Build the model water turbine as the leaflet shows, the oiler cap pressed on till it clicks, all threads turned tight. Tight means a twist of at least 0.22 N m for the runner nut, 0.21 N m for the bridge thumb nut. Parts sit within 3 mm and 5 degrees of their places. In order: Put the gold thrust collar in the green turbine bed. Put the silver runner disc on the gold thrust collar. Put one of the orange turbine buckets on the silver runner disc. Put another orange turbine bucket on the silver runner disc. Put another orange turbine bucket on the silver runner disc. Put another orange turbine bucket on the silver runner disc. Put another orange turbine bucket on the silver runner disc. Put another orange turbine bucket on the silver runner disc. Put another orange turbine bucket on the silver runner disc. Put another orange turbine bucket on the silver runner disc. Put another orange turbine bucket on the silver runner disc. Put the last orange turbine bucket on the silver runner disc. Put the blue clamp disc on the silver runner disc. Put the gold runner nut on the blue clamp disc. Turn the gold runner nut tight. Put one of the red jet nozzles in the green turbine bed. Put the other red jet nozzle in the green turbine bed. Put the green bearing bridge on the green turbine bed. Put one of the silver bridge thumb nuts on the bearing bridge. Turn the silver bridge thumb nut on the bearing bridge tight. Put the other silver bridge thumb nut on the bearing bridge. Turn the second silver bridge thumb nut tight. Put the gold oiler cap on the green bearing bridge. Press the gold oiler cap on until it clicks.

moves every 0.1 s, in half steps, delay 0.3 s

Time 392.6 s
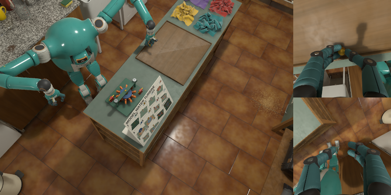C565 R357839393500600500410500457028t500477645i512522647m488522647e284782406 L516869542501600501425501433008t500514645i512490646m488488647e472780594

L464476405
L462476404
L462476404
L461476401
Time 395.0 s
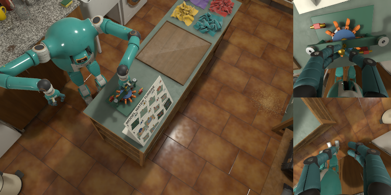C565 R357839393500600500410500457028t500477645i512522647m488522647e284782406 L471845422502600501426502433008t500514645i512490646m488488647e486793494

hold
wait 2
L500506500
L500512500499500502500
L500514500
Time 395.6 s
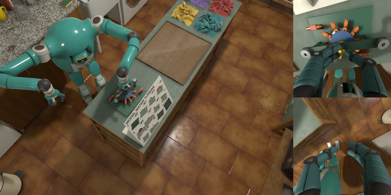C565 R357839393500600500410500457028t500477645i512522647m488522647e284782406 L471847422502600500426502433008t500514645i512490646m488488647e486794494

L500512500
L500510500
hold
hold
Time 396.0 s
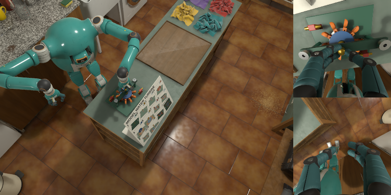C565 R357839393500600500410500457028t500477645i512522647m488522647e284782406 L470849422501600500426501433008t500514645i512491646m488488647e486795495

hold
hold
Lt500493497i500504498m500506497
Lt500501500i500501500m500501500
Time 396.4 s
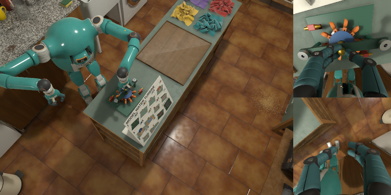C565 R357839393500600500410500457028t500477645i512522647m488522647e284782406 L470850422501600500426501433007t500514645i512491646m488488647e486795495

Lt500502500i500499500m500499500
Lt500502500i500497500m500497500
Lt500503500i500496500m500496500
hold
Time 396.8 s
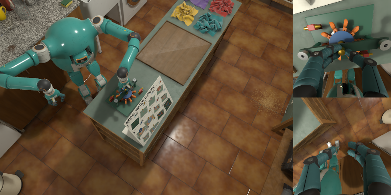C565 R357839393500600500410500456028t500477645i512522647m488522647e284782406 L470850422501600500426501433011t500517645i512490646m488487647e486795495

Lt500501500i500497500
Lt500499500i500499500
L501498498
L501494498i500497500m500498500
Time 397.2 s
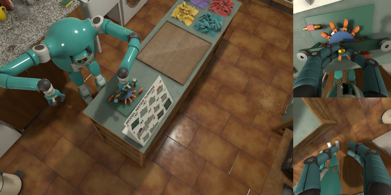C565 R357839393500600500410500456028t500477645i512522647m488522647e284782406 L470850422501600500426501433017t500519645i512486646m488484647e486795495

L500488500
L500488500499500502500t500501500
L500492500i500498501
L500496500
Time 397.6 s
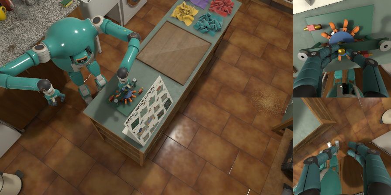C565 R357839393500600500410500457028t500477645i512522647m488522647e284782406 L470849422501600500426501433018t500518645i512484646m488482647e486795494

hold
hold
hold
Lt500495500i500506500m500506500
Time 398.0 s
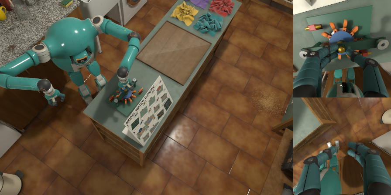C565 R357839393500600500410500457028t500477645i512522647m488522647e284782406 L470848422500600500426500433020t500519645i512482647m488482647e486794495

hold
Lt500495500i500506500m500506500
Lt500495500i500506499m500506499
Lt500495500i500506499m500506499
Lt500495500i500505500m500506500
Lt500495500i500505500m500501500
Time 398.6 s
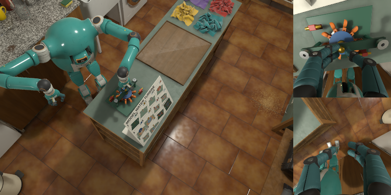C565 R357839393500600500410500457028t500477645i512522647m488522647e284782406 L470848422500600500426500433009t500514645i512488647m488487647e486794495

Lt500495500i500499500
Lt500497498i500503498m500504498
Lt500495497i500505498m500506498
L500504500t500496497
